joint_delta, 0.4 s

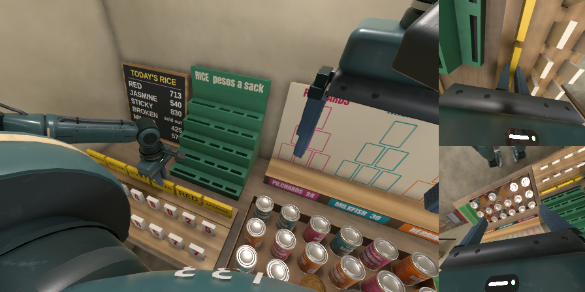R joints 123 16 -81 107 -54 97 -84, 288 3 471, 0 0 -100, 0 100 0, 110. L joints 15 82 -43 107 73 -66 124, 334 443 79, 0 0 -100, -99 -17 0, 11. Torso joints 490. Base. Head 34 43. Camera 98 47 624, 60 41 -68, 56 -83 0

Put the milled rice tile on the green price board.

L534535535529550444494496 B500500500 E500500
